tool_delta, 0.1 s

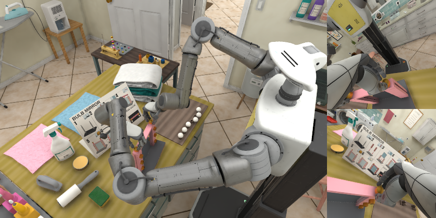R -75 884 756, 0 100 0, -75 0 66, 20, tips 15 31 134, 26 67 136, 6 67 136, -11 47 60. L -140 865 578, 0 100 0, -99 0 10, 14, tips 16 -36 135, 25 -65 136, 7 -66 135, -11 -43 71. Base. Camera 1120, 0 72 69, 100 1 0

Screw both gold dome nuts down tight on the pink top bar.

R501500497500500500501t500499500i500501500m500501500r500500500 L500500500500500500499t500500500i500500500m500500500r500500501 B500500500
